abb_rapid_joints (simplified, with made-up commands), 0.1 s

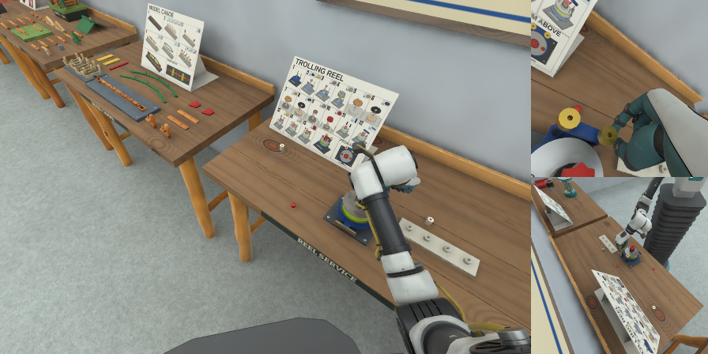R joints 11 23 99 -10 -91 56, 447 -445 964, -2 -1 -100, 51 -86 0, 0, tips 10 41 121, 21 57 125, 7 45 63, -10 43 56, -22 42 51. Torso joints 455. Base. Camera 65 -22 1554, 65 -11 -76, -18 -98 -1
MoveAbsJ [11.3,22.6,99.0,-9.9,-91.4,56.5], v10, fine, tool0;
g_MoveTo 0.0;
Set_thumb [9.7,41.1,120.8];
Set_index [21.2,57.4,124.8];
Set_middle [6.6,44.6,62.7];
Set_ring [-10.1,43.3,55.6];
Set_little [-21.9,42.0,50.9];
Set_torso [454.8];
Set_base [0.0,0.0,0.0];

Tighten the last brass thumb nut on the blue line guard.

MoveAbsJ [12.1,22.9,101.1,-8.8,-93.3,55.9], v100, fine, tool0;
Set_thumb [9.1,38.3,120.9];
Set_index [16.4,57.6,123.6];
Set_middle [6.5,44.7,62.8];
Set_ring [-10.2,43.6,55.3];
Set_little [-21.2,41.1,51.6];
Set_base [0.0,-0.1,0.1];
